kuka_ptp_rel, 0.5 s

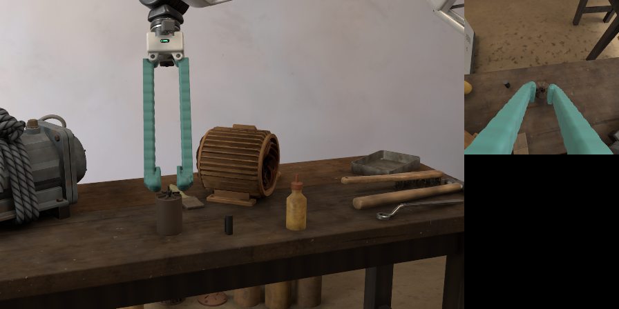R joints -43 50 53 25 94 56, 651 792 105, -49 12 -86, 26 97 -1, 30. Torso joints 149. Camera -549 1062 484, 92 -31 -26, -32 -95 -1

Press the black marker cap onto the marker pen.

PTP_REL {A1 1.58, A2 -4.91, A3 7.73, A4 1.89, A5 -3.65, A6 1.18}
